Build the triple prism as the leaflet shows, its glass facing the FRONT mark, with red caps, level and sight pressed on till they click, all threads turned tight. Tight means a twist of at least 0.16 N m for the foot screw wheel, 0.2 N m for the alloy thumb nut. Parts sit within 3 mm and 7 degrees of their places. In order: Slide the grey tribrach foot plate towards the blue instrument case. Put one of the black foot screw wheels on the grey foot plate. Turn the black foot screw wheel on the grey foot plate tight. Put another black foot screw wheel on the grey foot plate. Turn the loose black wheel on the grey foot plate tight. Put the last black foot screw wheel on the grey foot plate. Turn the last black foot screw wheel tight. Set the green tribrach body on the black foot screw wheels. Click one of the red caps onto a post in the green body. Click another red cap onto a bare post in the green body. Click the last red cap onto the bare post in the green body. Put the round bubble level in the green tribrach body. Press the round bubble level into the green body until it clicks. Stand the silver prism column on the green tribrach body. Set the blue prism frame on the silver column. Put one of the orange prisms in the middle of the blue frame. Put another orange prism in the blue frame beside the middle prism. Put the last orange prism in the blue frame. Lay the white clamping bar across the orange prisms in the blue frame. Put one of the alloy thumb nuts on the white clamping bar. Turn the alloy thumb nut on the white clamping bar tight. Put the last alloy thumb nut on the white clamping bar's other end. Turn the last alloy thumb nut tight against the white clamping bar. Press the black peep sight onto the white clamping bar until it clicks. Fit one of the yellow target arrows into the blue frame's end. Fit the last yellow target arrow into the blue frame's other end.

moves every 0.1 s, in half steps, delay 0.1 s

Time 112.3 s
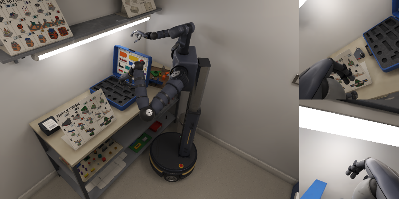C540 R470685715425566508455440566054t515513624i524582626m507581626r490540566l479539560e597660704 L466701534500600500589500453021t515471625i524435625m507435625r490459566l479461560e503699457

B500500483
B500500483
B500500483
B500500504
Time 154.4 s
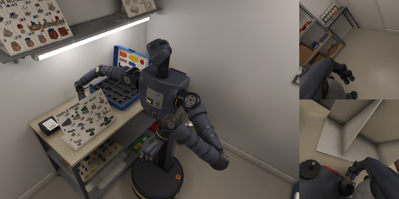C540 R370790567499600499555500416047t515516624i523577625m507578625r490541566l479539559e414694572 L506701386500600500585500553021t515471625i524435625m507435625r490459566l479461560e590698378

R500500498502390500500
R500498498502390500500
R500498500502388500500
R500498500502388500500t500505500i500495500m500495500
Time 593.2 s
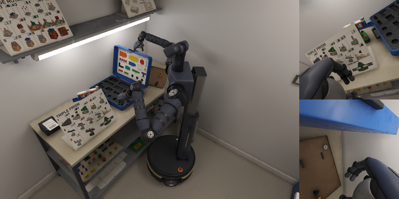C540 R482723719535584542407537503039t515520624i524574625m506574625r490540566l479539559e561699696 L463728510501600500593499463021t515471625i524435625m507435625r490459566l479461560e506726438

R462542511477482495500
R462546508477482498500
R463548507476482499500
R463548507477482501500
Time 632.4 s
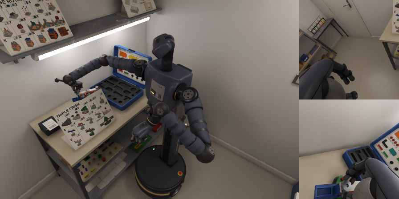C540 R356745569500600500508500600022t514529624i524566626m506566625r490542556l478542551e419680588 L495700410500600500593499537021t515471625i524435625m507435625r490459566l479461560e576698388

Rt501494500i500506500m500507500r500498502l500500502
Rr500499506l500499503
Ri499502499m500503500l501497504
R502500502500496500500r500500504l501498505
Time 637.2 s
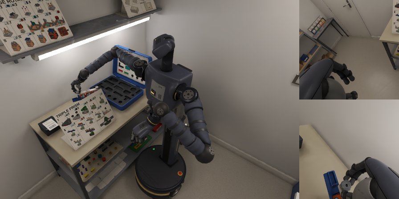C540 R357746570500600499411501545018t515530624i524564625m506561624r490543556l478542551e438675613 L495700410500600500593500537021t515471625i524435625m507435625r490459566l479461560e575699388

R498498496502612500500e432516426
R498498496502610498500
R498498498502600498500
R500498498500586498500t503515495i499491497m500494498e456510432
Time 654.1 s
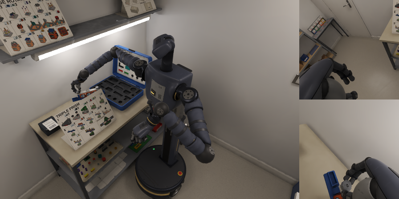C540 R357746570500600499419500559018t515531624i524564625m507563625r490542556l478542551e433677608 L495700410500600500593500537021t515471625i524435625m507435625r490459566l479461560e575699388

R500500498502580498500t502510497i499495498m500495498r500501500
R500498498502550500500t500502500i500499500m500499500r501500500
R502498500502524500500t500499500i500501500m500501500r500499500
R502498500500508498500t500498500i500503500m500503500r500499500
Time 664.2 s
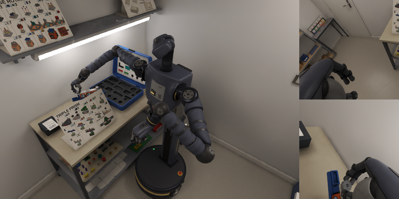C540 R357746571500600500404500527017t514531624i524563625m506563625r490541558l478540553e440674614 L495700410500600500593499537021t515471625i524435625m507435625r490459566l479461560e576699388

R502500498500564500500t503521493r500501498
R500500498500574500500l500501499
R502500498500572500500t508523492i498487496m499488496r500501499l500501499
R502500498502560498500t512525490i498487495m499487494r500502499
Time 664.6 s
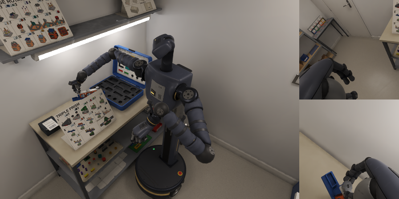C540 R356746570500600499424500565017t507531623i523561625m507564625r490541556l478541551e434676609 L495701410501600500593499537021t515471625i524435625m507435625r490459566l479461560e576699388

R502500500502536498500t515526491m498485494
Rt516525491m499486494
R502498500t517524491m499488495
hold
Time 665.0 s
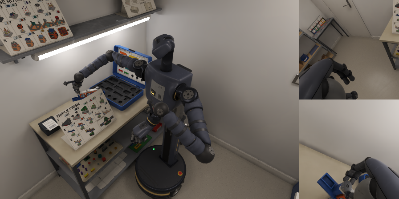C540 R357746570500600500439500580015t507532623i524561625m506562625r490543556l478542551e429678604 L495701410501600500593499537021t515471625i524435625m507435625r490459566l479461560e576699388

R502498498500502500500t517523492m499490496
R500498498500512500500
R498498498500522500500t517522492
R498498500500518500500
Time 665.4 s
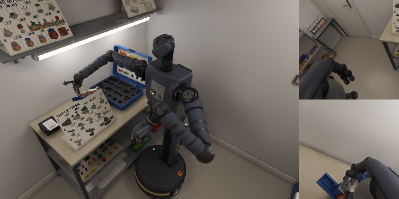C540 R357746570500600500445500584015t509532623i525562625m506562624r490543556l478542551e428679603 L495700410500600500593499537021t515471625i524435625m507435625r490459566l479461560e576699388

Rt518522492m500491496
hold
hold
R500498498500510500500t517521492
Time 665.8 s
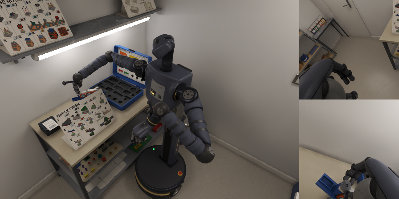C540 R357746571500600500448500585015t510532623i525563625m506561624r490543556l478542551e428679602 L495700410500600500593499537021t515471625i524435625m507435625r490459566l479461560e576699388

R498498496500518500500
R498498496500514500500
Rt513516495i497489497m500494498
Rt505506499i499496499m500498499
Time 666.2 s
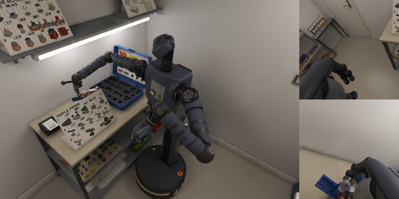C540 R356746570500600500454500589015t510532623i525563625m506561624r490543556l478542551e427680601 L495700410501600500593499537021t515471625i524435625m507435625r490459566l479461560e576699388

Rt500499500i500501500m500501500
Rt500498500i500502500m500502500
Rt501497500i500503500m500503500
Rt502496500i500504500m500504500
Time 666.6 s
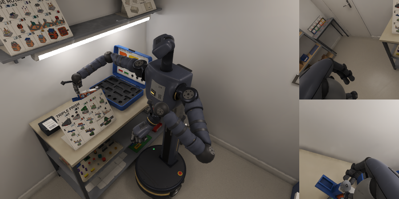C540 R356746570500600500454500589021t509529623i525566626m506564625r490543556l478542551e427680601 L495700410500600500593499537021t515471625i524435625m507435625r490459566l479461560e576699388

Rt504492501i499507500m500508500r500498504l501498504
Rt504493501i499505500m500509500l500499503
Rt504496501m500506500r500498507l501498506
Rm500501500l500499503
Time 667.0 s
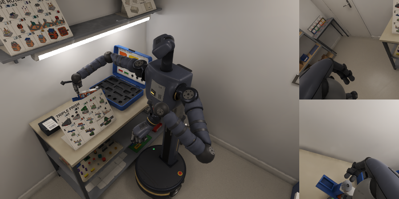C540 R356746570500600500455500589036t513522624i524571626m506573625r490541560l478540554e426680600 L495701410500600500593499537021t515471625i524435625m507435625r490459566l479461560e576699388

Rl500500503
Rt501500500r500500502l500500502
Rr500500502
hold
Rr500500502l500500501
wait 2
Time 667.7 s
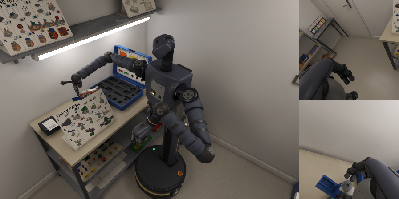C540 R356746570500600500455500589035t515522625i524571626m506572625r490540566l478539559e426680600 L495701410500600500593499537021t515471625i524435625m507435625r490459566l479461560e576699388

R500484500l501500501
R500470500498500500500
R502468502490498507500
R504472504481494515500t500496500i500504500m500503501
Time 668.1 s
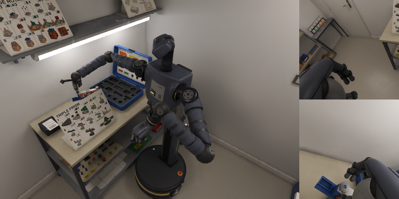C540 R356741570498600497454502589035t515522625i524571626m506572625r490540566l479539560e428678603 L495701409501600500593499537021t515471625i524435625m507435625r490459566l479461560e576699388

R506468508473492524500t500494500i500506500m500506501
R509462510471490526500m500505500
R511458511475490525500
R515458513479490523500
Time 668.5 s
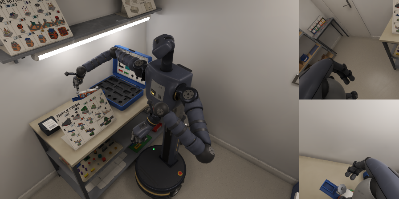C540 R357734571482596478447509584046t515517625i524577626m506578625r490540566l479539560e439674614 L495700410500600500593499537021t515471625i524435625m507435625r490459566l479461560e576699388

R521454519483490521500
R529448524485490521500
R538446532489492519500e583486547
R546448537493494514500
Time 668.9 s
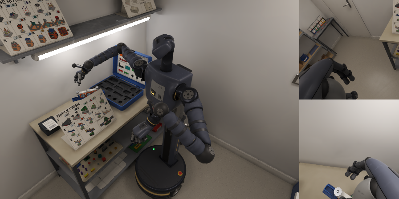C540 R363723576469589467440509580046t515516625i524577626m506578625r490540566l479539560e454669624 L495701409501600500593499537021t515471625i524435625m507435625r490459566l479461560e575699388

R548450539497496510500
R548450537500500508500
R548450533502504506500
R546448530504504504500
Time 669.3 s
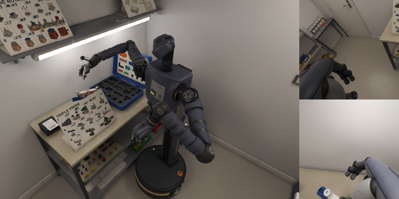C540 R372713583464587466439506579046t515516625i524577626m506578625r490540566l479539560e467667629 L495700410500600500593499537021t515471625i524435625m507435625r490459566l479461560e575699388

R541444524504506504500
R537438520506506504500
R537426514510508505500e526496505
R537416510512512505500
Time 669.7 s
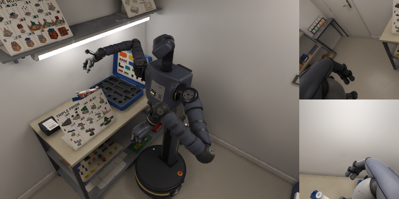C540 R381698589459587473443499582046t515516625i524577626m506578625r490540566l479539560e479665631 L495700410500600500593499537021t515471625i524435625m507435625r490459566l479461560e575699388

R530424504510512505500
R522446501508510504500
R510472499506504502500
hold
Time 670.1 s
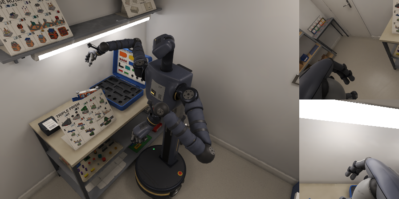C540 R386686589455587481449492586046t515516625i524577626m506578625r490540566l479539560e479663631 L495701409500600500593499537021t515471625i524435625m507435625r490459566l479461560e576699388

R498500500500500500500
hold
hold
Rt500497501i499505501m500496498
Rt500488501i496514501m499480488
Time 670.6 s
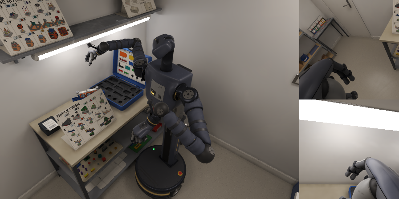C540 R386686589455587481449492586047t515516625i524577626m506578625r490540566l479539560e479663631 L495701410500600500593499537021t515471625i524435625m507435625r490459566l479461560e576699388

Rt500479500i495522500m499472472
Rt501476498i493522497m500473459
Rt501482497m501484466
Ri496506498m501494481
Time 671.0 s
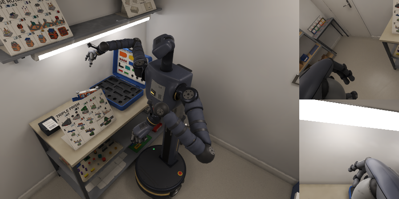C540 R386686589455587481449492586063t515497625i519599626m505549597r490540566l479539560e479663631 L495701410500600500593499537021t515471625i524435625m507435625r490459566l479461560e576699388

Rt500497499m500498493
Rm500500495
hold
B497500504
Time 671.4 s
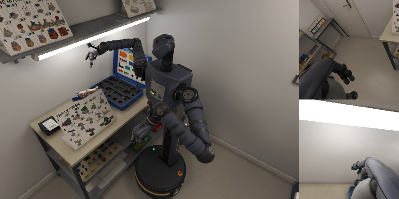C540 R386686589455587481449492586072t515488623i515605624m506543577r490540566l479539560e479663631 L495701410500600500593499537021t515471625i524435625m507435625r490459566l479461560e576699388

B486500514
B471499526
R510496504 B458499534
L516494508 B449499539
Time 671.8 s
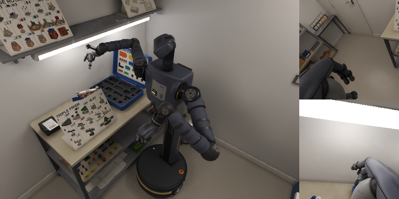C540 R386687582457587478443492582072t515488623i515605624m506543575r490540566l479539560e477663633 L508701411501600501590499544021t515471625i524435625m507435625r490459566l479461560e595699399

R510496508 B443499547
B441498551
B445499550
B453499542
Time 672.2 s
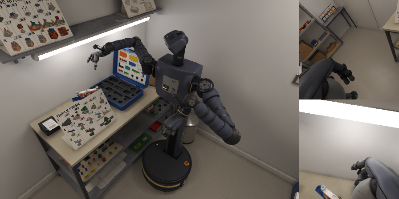C540 R397686577460587471431492572072t515488623i515605624m506543575r490540566l479539560e477663639 L543700426500600500582500557021t515471625i524435625m507435625r490459566l479461560e630699426

B465500532
B479501519
R493502496 L493502494 B493501505
L489504493 B500501496
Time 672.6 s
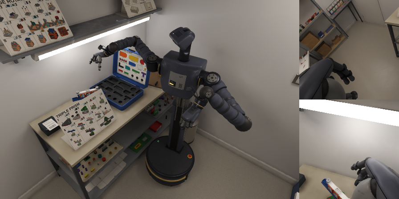C540 R402685575462587468426492567072t515488623i515605624m506543575r490540566l479539560e477663642 L560700436500600500578500563021t515471625i524435625m507435625r490459566l479461560e643699439

B502501488
B501501479
R504498507 B500501470
B500501461
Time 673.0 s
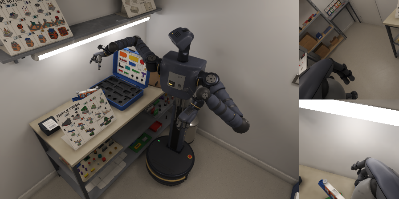C540 R402686582461587471429492570072t515488623i515605624m506543575r490540566l479539560e483663648 L552701436500600501581499559021t515471625i524435625m507435625r490459566l479461560e635699435

R503500507 B500501453
L496500499 B500501445
B500501439
R500500500 B500501433
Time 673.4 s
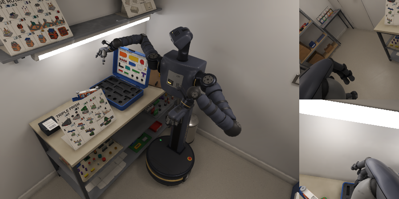C540 R408686608457587476440492580072t515488623i515605624m506543575r490540566l479539560e499663661 L535701440500600500588499547021t515471625i524435625m507435625r490459566l479461560e615699426

R502498504 B500501429
L500498502 B500501424
R502500502500502500500 B500501421
R500500500 B500501418
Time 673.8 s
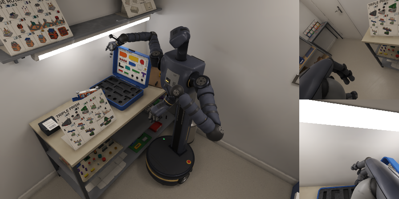C540 R421686637453587485456492589072t515488623i515605624m506543575r490540566l479539560e517663671 L514700449500600500596499530021t515471625i524435625m507435625r490459566l479461560e593699421

B500501417
B500501416
R503500501 B500501417
B500501418
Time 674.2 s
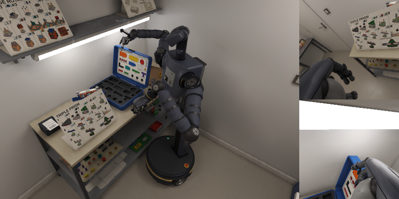C540 R449686676451587499483492598072t515488623i515605624m506543575r490540566l479539560e555663682 L487701469501600500600499502021t515471625i524435625m507435625r490459566l479461560e551699421

B500501420
B500501423
B501501427
L502500499 B501501432
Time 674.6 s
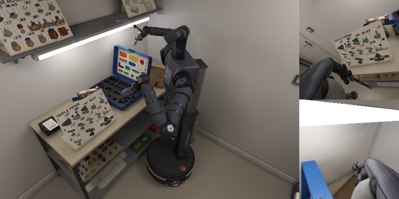C540 R477686699452587509504492600072t515488623i515605624m506543575r490540566l479539560e578663683 L471700488501600500598499481021t515471625i524435625m507435625r490459566l479461560e527699426

R499500498 B501501438
B500501444
B500501451
L501500499 B500501458
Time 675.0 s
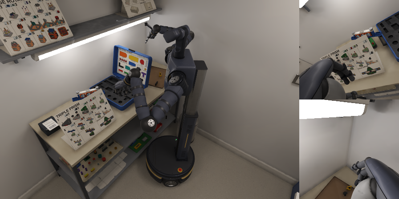C540 R506686714454587518523492597072t515488623i515605624m506543575r490540566l479539560e602663679 L460700508501600500593499463021t515471625i524435625m507435625r490459566l479461560e504699437

R498498499 B501501467
L500500497 B501501475
B501501483
R497500498500498500500 L500502497 B500501491
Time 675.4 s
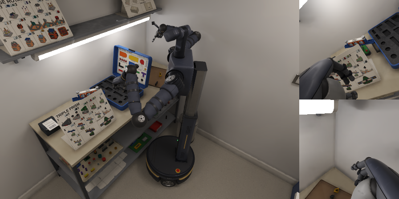C540 R524686720457587523533492594072t515488623i515605624m506543575r490540566l479539560e616663675 L456700521501600500588499453021t515471625i524435625m507435625r490459566l479461560e491699445

hold
hold
hold
hold
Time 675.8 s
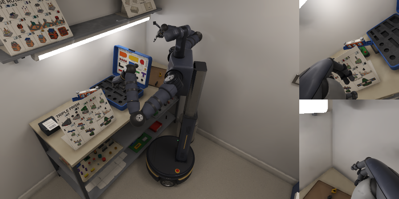C540 R525686720456587523533492594072t515488623i515605624m506543575r490540566l479539560e616663675 L456701522500600500588499452021t515471625i524435625m507435625r490459566l479461560e490699446

hold
hold
hold
R492508514500500487500t500504501i500499500 B500500500
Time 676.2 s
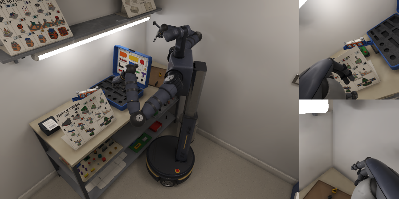C540 R525686720456587523533492594072t515488623i515605624m506543575r490540566l479539560e616663675 L456701522501600500588499452021t515471625i524435625m507435625r490459566l479461560e491699445

R482522531498500476500t500515502i500490502
R469538549496498465500t500516501i500489501
R462548559494498461500t500513500i500485501
R462554559495500464500t500510500i500488500
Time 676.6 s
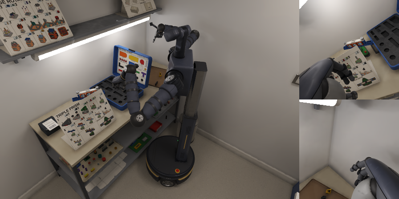C540 R521692727474594520531488594052t515502625i515595625m506543575r490540566l479539560e603660684 L456701521500600500588500452021t515471625i524435625m507435625r490459566l479461560e491699445

R465556554495502469500t500512500i500488500
R469554549498504476500t500508500i500489500
R472554544499504482500t500505500i500495500
R472554541498506486500t500499500i500499500
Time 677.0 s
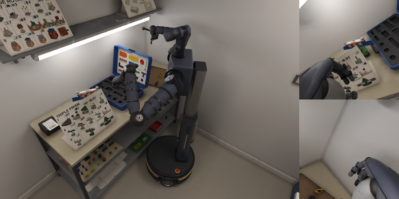C540 R515702738493598517529485595034t515513625i515581625m506543575r490540566l479539560e591663690 L456701522500600500588499452021t515471625i524435625m507435625r490459566l479461560e491699445

R473554540498508489500t500508499i501492499m500500498r500500499l500500499
R475552537499510492500t500501500i500498500m500500499r499500500l500499500
R479548532499510494500t500507499i500492499r500500499l500500499
R482544524501510496500t500498500i500503500m500500501r500500501l500500501
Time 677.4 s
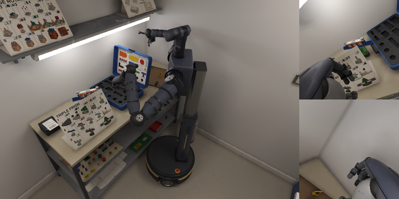C540 R509715747504599515534485593027t515517624i515575625m506543573r490540566l479539559e576671695 L456701522500600500588499452021t515471625i524435625m507435625r490459566l479461560e491699445

R485540521502510497500
R486540519501512498500
R485544521501514498500
R485550521501516498500r500500499
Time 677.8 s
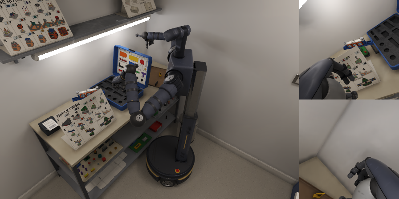C540 R506723751507599515540484590029t515516624i516577625m506543574r490540567l479539560e570675696 L456701521500600500588500452021t515471625i524435625m507435625r490459566l479461560e491699445

R485554521502518501500
R487560518503522502500
R491564516504524501500
R493566510503528502500
